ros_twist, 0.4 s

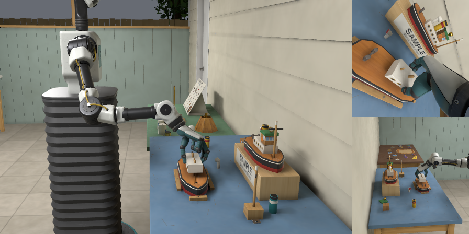R 485 -561 87, 0 -32 -95, 100 -1 1, 48, tips 16 13 124, 24 75 125, 7 75 125, -10 43 56, -22 42 50. Base. Camera 308 -1849 577, 8 97 -24, 100 -8 1

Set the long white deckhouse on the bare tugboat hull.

twist: {linear: {x: 0.001, y: 0.003, z: -0.019}, angular: {x: 0.02, y: -0.02, z: 0.02}}
gripper: {position: 0.033}
thumb: {thumb_x: 0.000, thumb_y: 0.000, thumb_z: 0.000}
index: {index_x: 0.000, index_y: 0.000, index_z: 0.000}
middle: {middle_x: 0.000, middle_y: 0.000, middle_z: 0.000}
ring: {ring_x: 0.000, ring_y: 0.000, ring_z: 0.000}
little: {little_x: 0.000, little_y: 0.000, little_z: 0.000}
cmd_vel: {linear: {x: 0.000, y: 0.000}, angular: {z: 0.000}}
